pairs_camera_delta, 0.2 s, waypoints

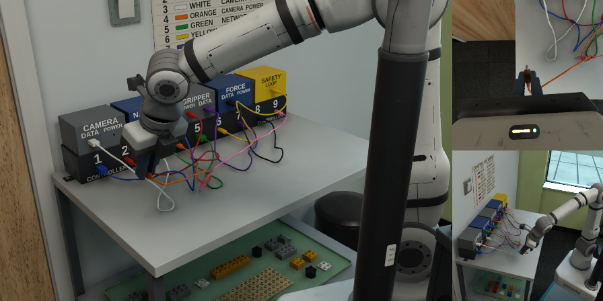R -153 37 953, -27 70 66, 72 -30 62, 11. Camera 574, -2 -91 -42

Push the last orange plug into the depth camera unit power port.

position x=-14 y=+12 z=-4 rotation rx=+0.1 ry=-0.4 rz=-0.4 grip=-10
